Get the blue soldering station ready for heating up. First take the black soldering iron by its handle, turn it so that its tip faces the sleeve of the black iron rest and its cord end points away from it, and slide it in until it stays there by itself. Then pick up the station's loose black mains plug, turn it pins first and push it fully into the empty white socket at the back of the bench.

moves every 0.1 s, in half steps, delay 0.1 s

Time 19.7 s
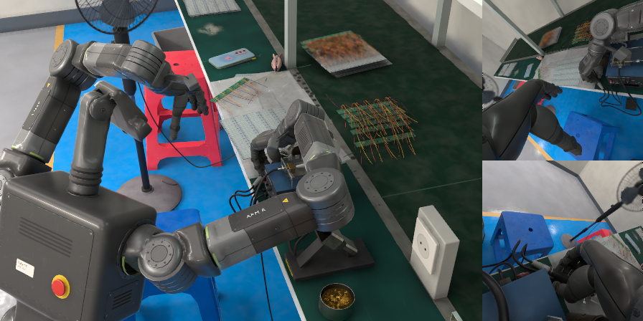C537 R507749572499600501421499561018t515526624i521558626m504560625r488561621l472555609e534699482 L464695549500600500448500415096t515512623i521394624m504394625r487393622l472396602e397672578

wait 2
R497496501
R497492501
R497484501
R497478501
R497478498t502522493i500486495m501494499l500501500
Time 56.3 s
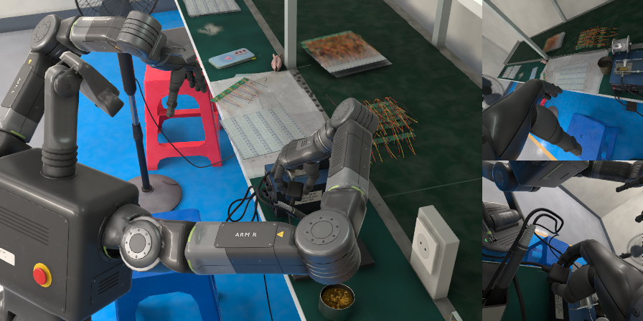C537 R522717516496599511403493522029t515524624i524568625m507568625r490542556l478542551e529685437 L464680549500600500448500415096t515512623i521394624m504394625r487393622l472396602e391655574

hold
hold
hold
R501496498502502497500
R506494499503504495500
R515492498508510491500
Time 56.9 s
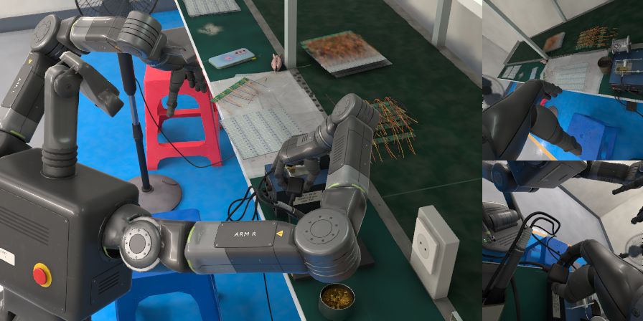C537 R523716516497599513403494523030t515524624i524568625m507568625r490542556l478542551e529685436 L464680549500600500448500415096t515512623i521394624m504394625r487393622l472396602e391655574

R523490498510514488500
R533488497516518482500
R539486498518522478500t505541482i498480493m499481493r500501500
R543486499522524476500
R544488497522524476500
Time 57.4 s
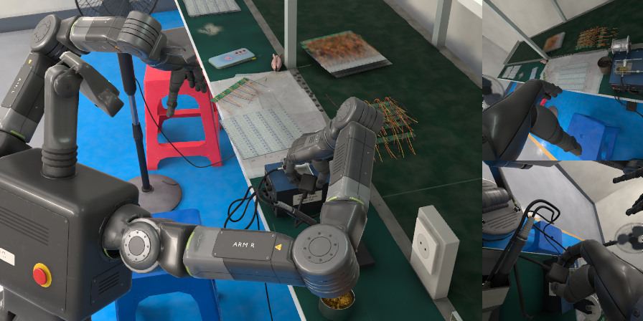C537 R532714517513596525408503538029t517524624i524569625m507568625r490543556l478542551e528690429 L464680549500600500448500415096t515512623i521394624m504394625r487393622l472396602e391655574

R540490492522524476500
R537492486520524475500
R534492479522526476500
R533496474522526476500
R531498470522526476500
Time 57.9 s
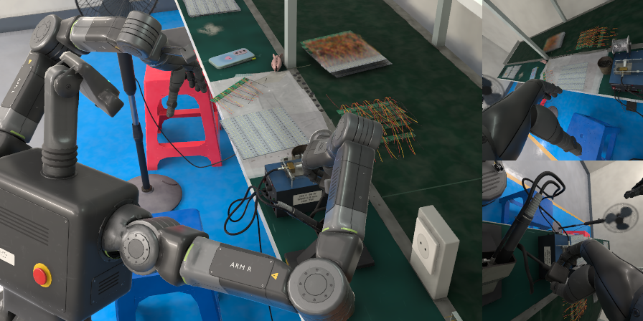C537 R542712514537585537419510558029t518524624i524569625m507568625r490543556l478542551e525701420 L464680549500600500448500415096t515512623i521394624m504394625r487393622l472396602e391655574

R527498468520524475500t502540483i497479493
R527500468522524473500
R529500466523524474500e467568465
R529502466522524476500
R528502463522524476500t500540483
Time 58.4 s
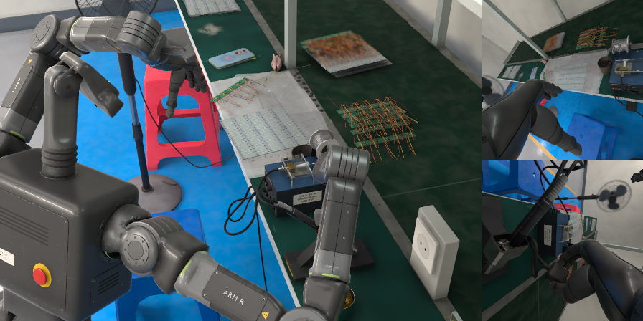C537 R550712507560568542435512575029t519524624i524569625m507568625r490543556l478542551e518718412 L464680549500600500448500415096t515512623i521394624m504394625r487393622l472396602e391655574

R526504459519524477500
R525508452518522478500
R522514443517520480500
R519518432516518482500
R515520424515516484500t500540483
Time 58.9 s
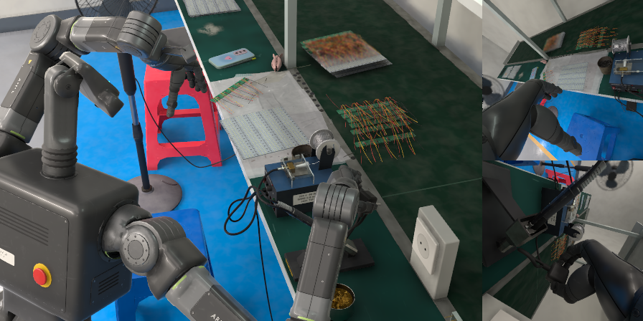C537 R558715495577551539451508587029t517524624i524569625m507568625r490543556l478542551e506735406 L464680549500600500448500415096t515512623i521394624m504394625r487393622l472396602e391655574

R513522419512516484500
R512524420512516484500
R514524421512516484500
R518522434511514486500
R521522447509512489500
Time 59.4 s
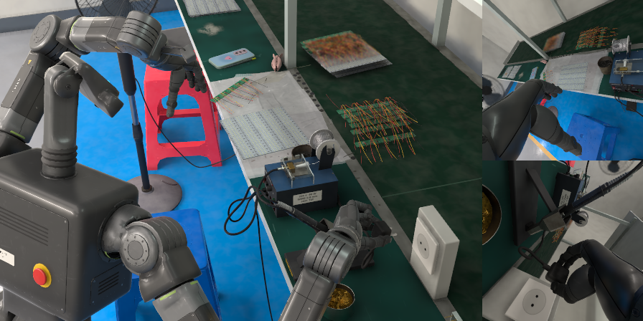C537 R562720477587537534462503593029t517524624i524569625m507568625r490543556l478542551e490753405 L464680549500600500448500415096t515512623i521394624m504394625r487393622l472396602e391655574

R525520468506510490500
R527518484505510492500
R525514497504508493500t499540483
R521510501503506495500
R515506502
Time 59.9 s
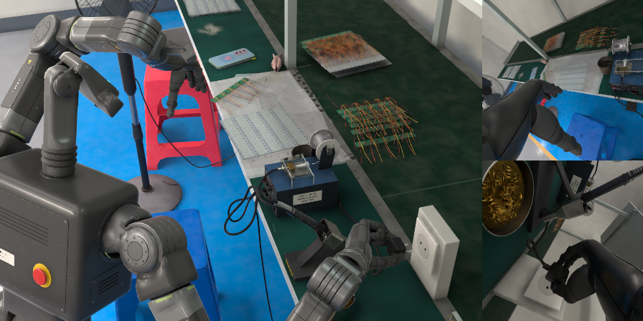C537 R569725474591530530469499595029t517524624i523569625m507568625r490543556l478542551e485758407 L464680549500600500448500415096t515512623i521394624m504394625r487393622l472396602e391655574

R509502501501502498500
hold
Rt498540483
R497496501498500499500
hold
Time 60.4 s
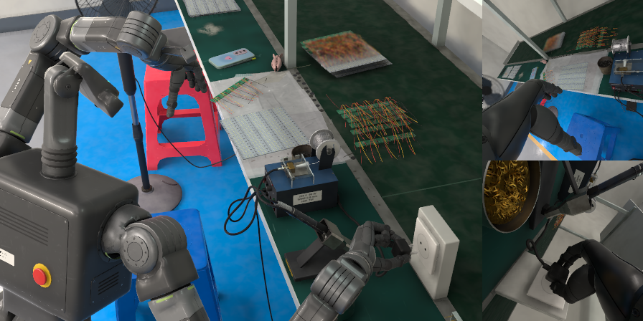C537 R570725474591529529470499595029t517524624i523569625m507568625r490543556l478542551e485759408 L464680549500600500448500415096t515512623i521394624m504394625r487393622l472396602e391655574

hold
R500496500498498496500
R503498499494498491500
R507498500491498487500
R509500501488496485500
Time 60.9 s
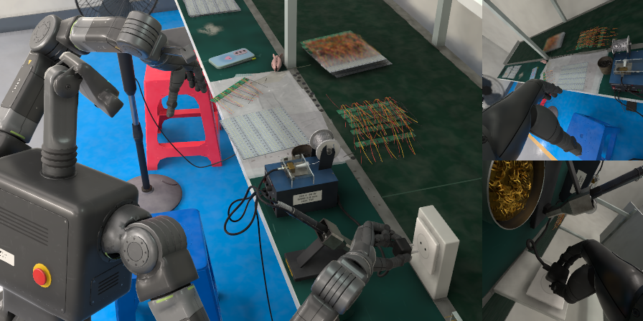C537 R571725474592526529469502595029t517524624i523569625m507568625r490543556l478542551e485759408 L464680549500600500448500415096t515512623i521394624m504394625r487393622l472396602e391655574

R509498501490496486500
R509498501
R509496501
R511496502
R511496502t498540483
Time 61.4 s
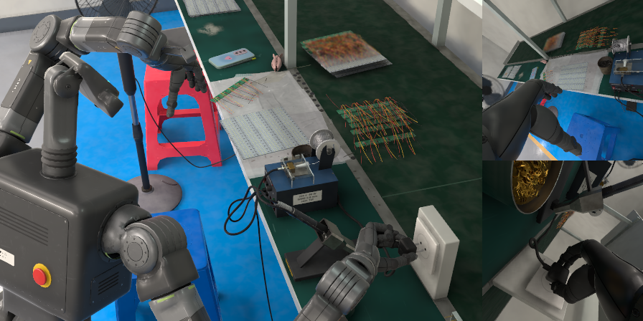C537 R574726474593521530468508594029t517524624i523569625m507568625r490543556l478542551e486758408 L464680549500600500448500415096t515512623i521394624m504394625r487393622l472396602e391655574

R509496501
R506496502
hold
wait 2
R503496499
R504496500
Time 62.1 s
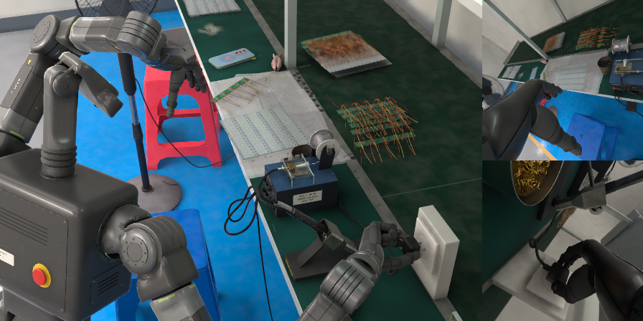C537 R575725475593521530468508594029t516524624i523569625m507568625r490543556l478542551e488758408 L464680549500600500448500415096t515512623i521394624m504394625r487393622l472396602e391655574

R509496501
R512498503
R515498502
R517498503
R515496502t497539483
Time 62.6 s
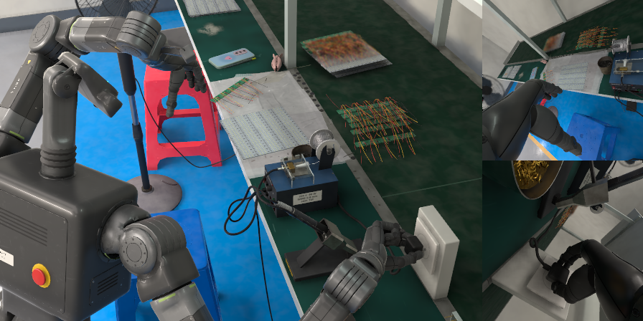C537 R577725475593521530468508594029t516524624i523569625m507568625r490543556l478542551e489757409 L464680549500600500448500415096t515512623i521394624m504394625r487393622l472396602e391655574

R515496502
R519498503
R521498504
R524498503t503540482m499481491
R527496505
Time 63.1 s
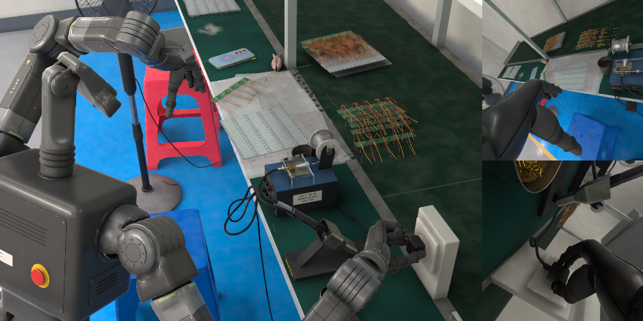C537 R578725475593522530467507594029t517525624i523570625m507568625r490543556l478542551e490756409 L464680548500600500448500415096t515512623i521394624m504394625r487393622l472396602e391655574

R529498506
R527498505
R526498504
hold
hold
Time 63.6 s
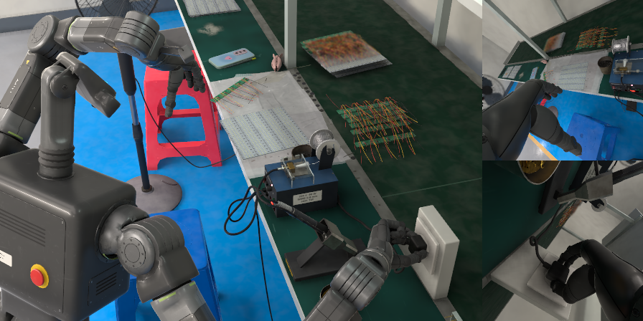C537 R579725476593522530467508594029t519526623i524571625m507569625r490543556l478542551e491756409 L463680548500600500448500415096t515512623i521394624m504394625r487393622l472396602e391655574

R517500503
R508500503t500530489i498483495m499484494
R506500502t500511498i499494499m499494499
R508500503501500498500t500499500i500501500m500501500
Ri500501500m500501500
Rt500499500i500502500m500502500
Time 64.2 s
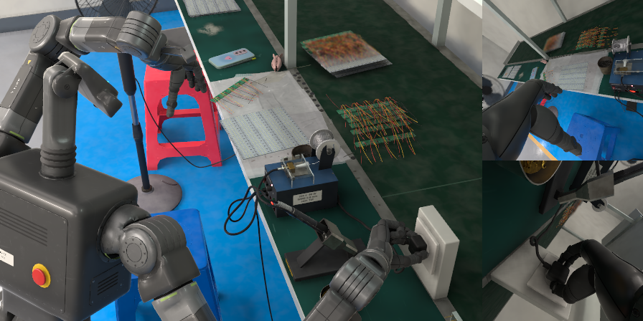C537 R580725476593521530468508594033t520524623i524573625m507571625r490543556l478542551e491756409 L464680549500600500448500415096t515512623i521394624m504394625r487393622l472396602e391655574

Rt500498500i500502500m500502500
R505498503t499492501i500505500m500505500r500499501l500499501
Rt497489501i500506500m500507500r500499504
Rt495488501i500503500m499504500l501498505
Rt494487502i500499500r500499507l500499503
R504498500t493486502i500499500l501499506
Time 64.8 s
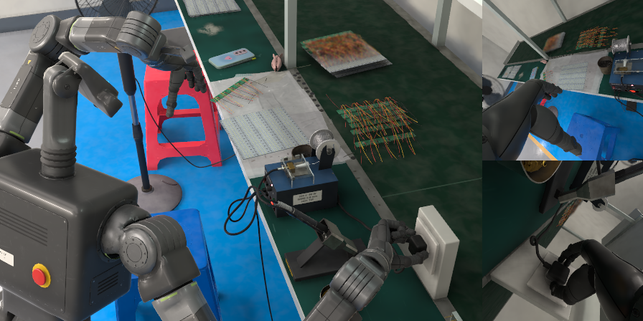C537 R580725476593521530468508594041t519522623i524579625m507578625r490542560l478540554e491756409 L464680549500600500448500415096t515512623i521394624m504394625r487393622l472396602e391655574

R499496497t492485501r500499505
R493496496t492483501i500502500m500502500r500500502l501499504
R477492492t493482500i500503500m500504500r500500501
R459486490m500503500
R439474488t501497500i500505500m500505500
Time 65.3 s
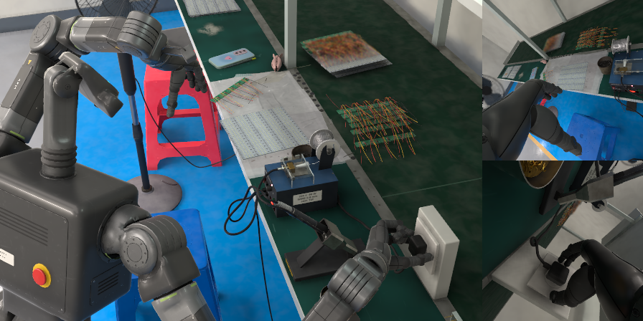C537 R577725475593521530468508594061t511504624i524580626m506581625r490540566l479539559e488757408 L464680549500600500448500415096t515512623i521394624m504394625r487393622l472396602e391655574

R430464484t504503500i500506500m500506500
R426456482t504505500
R431454482t503503500i500503500m500503500
R446462487t501501500
R465474492
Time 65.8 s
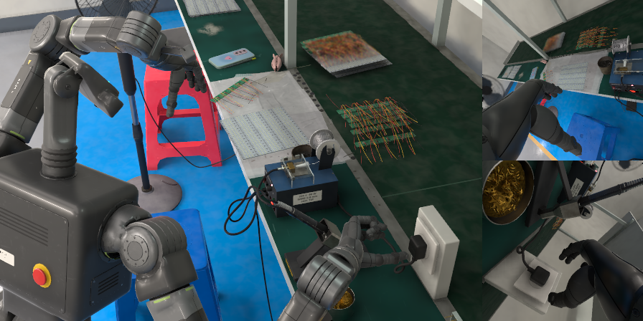C537 R562717471593521530468508594065t515506624i524586626m506587625r490540566l479539559e483757405 L464680549500600500448500415096t515512623i521394624m504394625r487393622l472396602e391655574

R482486495
hold
hold
hold
hold
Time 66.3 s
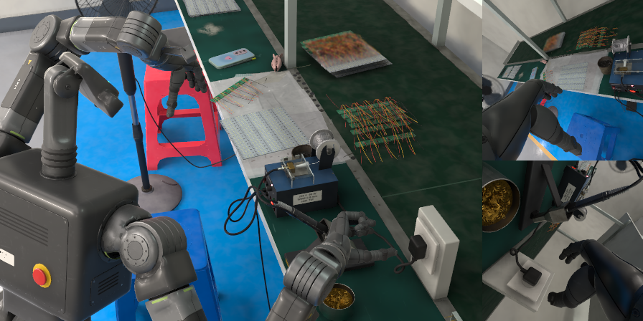C537 R559714470593521530468508594066t515506624i524587626m506587625r490540566l479539559e483757405 L464680549500600500448500415096t515512623i521394624m504394625r487393622l472396602e391655574

hold
hold
hold
hold
hold
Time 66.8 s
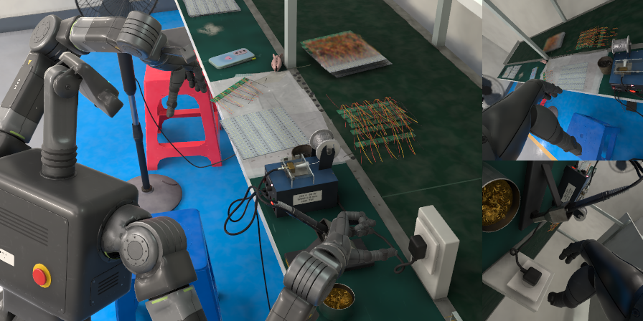C537 R559714470593521530468508594066t515506624i524587626m506587625r490540566l479539559e483757405 L464680549500600500448500415096t515512623i521394624m504394625r487393622l472396602e391655574

done
